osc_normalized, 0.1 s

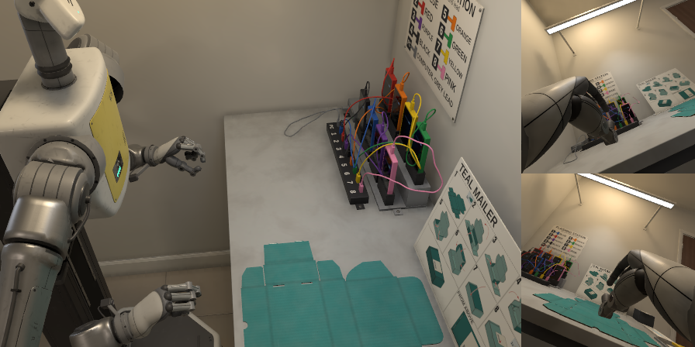R 274 -238 100, 84 31 -44, 47 -2 88, 9, tips 17 33 122, 18 68 124, 7 47 81, -11 44 71. L 282 232 97, 85 -30 -44, -46 0 -89, 9, tips 17 -33 122, 18 -69 123, 7 -47 80, -11 -44 71. Base. Camera 399 -912 1025, 3 76 -65, 100 -8 -4

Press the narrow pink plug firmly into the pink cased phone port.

[0.000, 0.000, 0.000, 0.000, 0.000, 0.000, 0.83, 0.000, 0.000, 0.000, 0.000, 0.000, 0.000, 0.000, 0.000, 0.000, 0.000, 0.000, 0.000, -0.006, 0.002, -0.001, -0.005, 0.005, 0.000, 0.82, 0.000, 0.000, 0.000, 0.000, 0.000, 0.000, 0.000, 0.000, 0.000, 0.000, 0.000, 0.000, 0.000, 0.000, 0.000]
